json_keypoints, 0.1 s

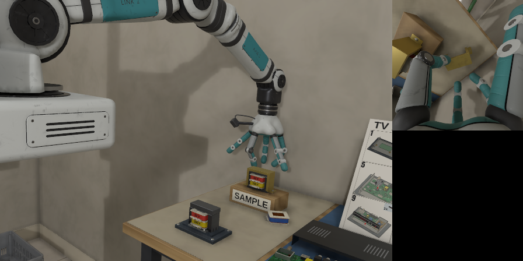R 772 -14 95, 0 1 -100, 99 -17 0, 55, tips 0 -36 147, 113 -37 129, 21 29 146, -21 29 147, -113 -37 129. Base. Camera -153 -565 360, 73 66 -17, 68 -73 6
{"arm": {"points": [772.8, -14.5, 215.1, 735.3, -7.4, 95.3, 809.5, -20.3, 94.9], "thumb": [0.0, -35.9, 146.5], "index": [112.7, -36.9, 129.2], "middle": [21.0, 29.0, 146.5], "ring": [-20.6, 28.7, 146.7], "little": [-112.6, -36.6, 129.4]}, "base": [0.0, 0.0, 0.000]}

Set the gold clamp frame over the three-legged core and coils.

{"arm": {"points": [772.1, -15.5, 200.2, 734.7, -8.4, 80.3, 809.0, -21.3, 80.1], "thumb": [0.0, -35.4, 146.5], "index": [112.8, -37.1, 129.4], "middle": [21.1, 29.1, 146.4], "ring": [-20.3, 28.8, 146.1], "little": [-112.5, -36.1, 129.1]}}
